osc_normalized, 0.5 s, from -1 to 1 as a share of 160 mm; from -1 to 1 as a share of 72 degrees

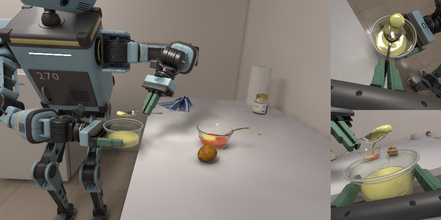R 459 352 791, 11 99 0, 99 -11 0, 103. L 401 416 860, 44 -39 -81, -67 -75 -1, 7. Camera 1107 474 1074, -96 1 -28, -1 100 5

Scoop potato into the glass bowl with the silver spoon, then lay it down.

[0.004, -0.004, 0.000, 0.000, 0.000, 0.000, -0.77, -0.228, 0.535, -0.051, 0.012, 0.016, 0.385, 0.99]
